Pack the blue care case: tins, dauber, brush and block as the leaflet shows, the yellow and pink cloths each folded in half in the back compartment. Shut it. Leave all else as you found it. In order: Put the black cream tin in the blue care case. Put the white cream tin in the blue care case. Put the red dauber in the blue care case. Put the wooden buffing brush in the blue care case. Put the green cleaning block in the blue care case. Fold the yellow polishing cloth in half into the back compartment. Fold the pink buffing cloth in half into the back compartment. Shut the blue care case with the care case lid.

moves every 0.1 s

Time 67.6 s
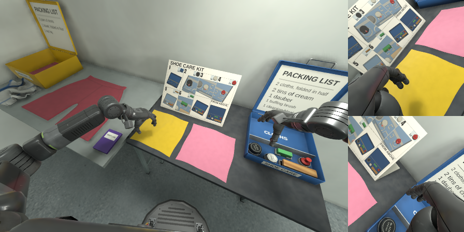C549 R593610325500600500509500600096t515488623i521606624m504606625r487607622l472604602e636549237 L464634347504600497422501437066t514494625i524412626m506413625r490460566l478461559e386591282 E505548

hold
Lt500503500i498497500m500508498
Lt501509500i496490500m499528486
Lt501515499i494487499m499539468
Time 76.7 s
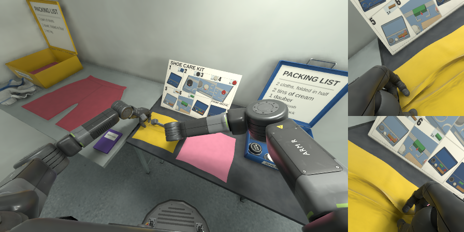C549 R503655349492600503545500589004t516533622i516560623m506544563r490541557l478541551e565572308 L459655371507600495456499410016t515478624i516439623m506456566r491460559l479460554e399600288 E505548

Rt500505500i500497500r499501499 Lt500489498i500504499m500500497l500499498
Ri500497500r499501499 Lt500489498i500504499l500499498
Rt500504499i500496499r499501499 Lm500499498r499499499
Rt500505499i500495499 Lt500493499i500503500r499499499l500499499
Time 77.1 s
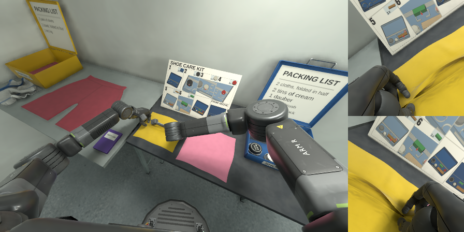C549 R503655348492600503545500589001t516535622i516557623m506545563r490542556l478542551e565572308 L459655371508600496456500410004t516468622i516442623m506456563r490459557l478458552e399600288 E505548

Rt500505499r500501500 Li500503500
Lt500497500r500499499
Rt500506499i500497499 L501501499t500497500i500504499r500498499
Lt500496500
Li500504499
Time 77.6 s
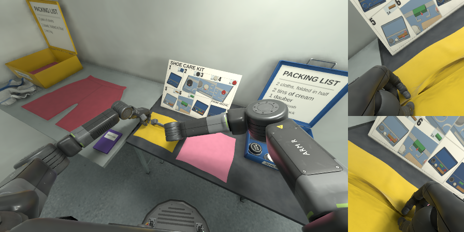C549 R503655348492600503545500590000t516536623i516556623m506545563r490543556l478542551e565572308 L459655371508600496456500410000t516465622i517445623m506455562r490457556l478458551e399600288 E505548

Rt500506499i500496500 Lt500496499i500504499
Lt501496499
hold
Rt501508498i501495498 Lt501495499i501504499
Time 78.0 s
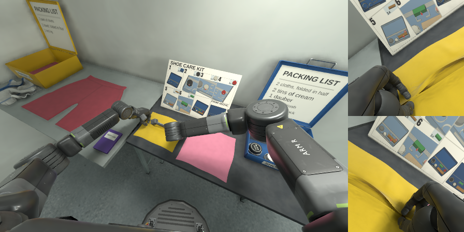C549 R503655349492600504545500590000t516537623i516555624m506545563r490543556l478542551e565572308 L459655371508600496456500410000t516464622i517446623m506455562r490457556l478458551e399600288 E505548

Ri501494498
hold
Li500505499
Lt500495499
hold
Lt500494499i501505499
Li501505498
Li501506498
Lt501493498
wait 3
R501500500 L501500499
R501497500 L501496499
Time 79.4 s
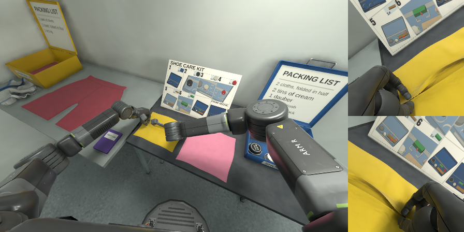C549 R503655349492600504545500589000t516537623i517554624m506545563r490543556l478542551e565572308 L459655371508600496456500410000t516463623i517447624m506455562r490457556l478458551e399600288 E505548

R501492500 L500491499
R501486499 L500485499i501506498
R501480499t500507498 L501481499t500494498
R501477498 L501478499
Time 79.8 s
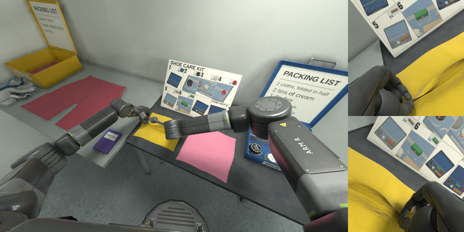C549 R503651348493600504545500589000t516539623i517554623m506545563r490543556l478542551e566570308 L459651370508600496456500410000t516462623i517447624m506455562r490457556l478458551e398599287 E505548

R501477499 L501477499t500493498i501506498
R501479499t500507498i501494498 L500478499
R501484499 L501483499
R501491499 L501490499
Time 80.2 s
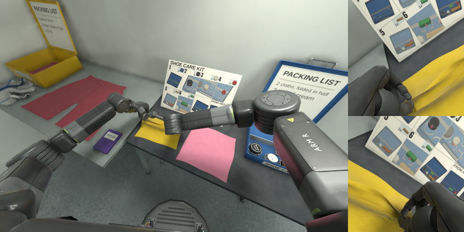C549 R503643348492600504545500589000t516539623i517554624m506545563r490543556l478542551e568565308 L459643370508600496456500410000t516462623i517447624m506455562r490457556l478458551e397596288 E505548

Li501507498
hold
hold
R501488499 L501488499t500492498
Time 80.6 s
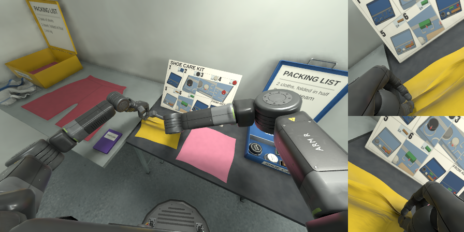C549 R503642348493600504545500589000t516539623i517554624m506545563r490543556l478542551e568565308 L459642370508600496456500410000t516463623i517448624m506455562r490457556l478458551e397596288 E505548

R501476499 L501476499i501507497
R501462500 L501462500
R500457498 L500457498t500491497i501508497
R501453497 L500452497e493480507
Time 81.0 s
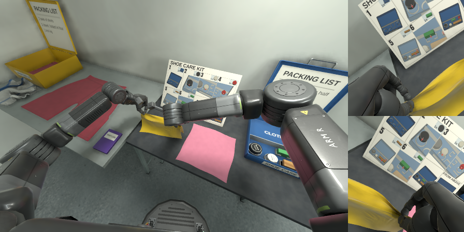C549 R503628348492600504545500589000t516539623i517554624m506545563r490543556l478542551e570557309 L459628370508600496456500410000t515462623i517447624m506455562r490457556l478458551e395592290 E505548

R500453492 L500453492
R499460482 L500460482
R499470472 L499470471t501491497
R499482469 L498482469
